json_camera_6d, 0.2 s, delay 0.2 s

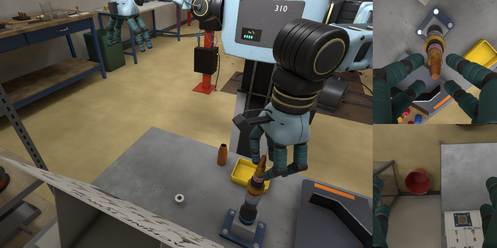R -184 -261 707, 1 81 59, 88 28 -39, 112, tips 19 -66 131, 19 66 131, -19 66 131, -19 -66 131. L 162 78 421, 0 80 59, -23 -58 78, 23, tips 18 20 131, 19 -20 131, -19 -20 131, -19 20 131. Base. Camera 554, 0 -81 -59
{"right": {"position": [-0.184, -0.261, 0.707], "rotation": [0.478, -0.521, 0.707, 0.878, 0.279, -0.388], "gripper": 0.112, "thumb": [0.019, -0.066, 0.131], "index": [0.019, 0.066, 0.131], "middle": [-0.019, 0.066, 0.131], "ring": [-0.019, -0.066, 0.131]}, "left": {"position": [0.162, 0.078, 0.421], "rotation": [-0.972, 0.140, -0.186, -0.233, -0.577, 0.783], "gripper": 0.023, "thumb": [0.018, 0.020, 0.131], "index": [0.019, -0.020, 0.131], "middle": [-0.019, -0.020, 0.131], "ring": [-0.019, 0.020, 0.131]}, "base": [0.000, 0.000, 0.000]}

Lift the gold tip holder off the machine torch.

{"right": {"position": [-0.184, -0.261, 0.707], "rotation": [0.478, -0.521, 0.707, 0.878, 0.279, -0.389], "gripper": 0.112, "thumb": [0.019, -0.066, 0.131], "index": [0.019, 0.066, 0.131], "middle": [-0.019, 0.066, 0.131], "ring": [-0.019, -0.066, 0.131]}, "left": {"position": [0.163, 0.083, 0.415], "rotation": [-0.978, -0.119, 0.169, 0.207, -0.583, 0.786], "gripper": 0.023, "thumb": [0.018, 0.020, 0.131], "index": [0.019, -0.020, 0.131], "middle": [-0.019, -0.020, 0.131], "ring": [-0.019, 0.020, 0.131]}, "base": [0.000, 0.000, 0.000]}
